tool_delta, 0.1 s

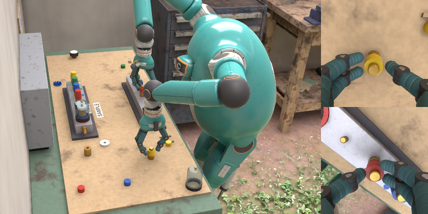R -35 867 1591, -1 100 1, -87 -1 48, 21, tips 0 -21 145, 12 16 146, -12 18 147. L 10 922 1232, 0 100 0, 95 0 33, 31, tips 0 24 146, 12 -23 147, -12 -24 147. Base. Camera 973, 2 52 85, 100 -5 0

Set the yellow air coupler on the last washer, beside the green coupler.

R492507470500500498509t500495500i500507500m500505500 L500499500500500500490t500494499i500506499m500506500 B500500500
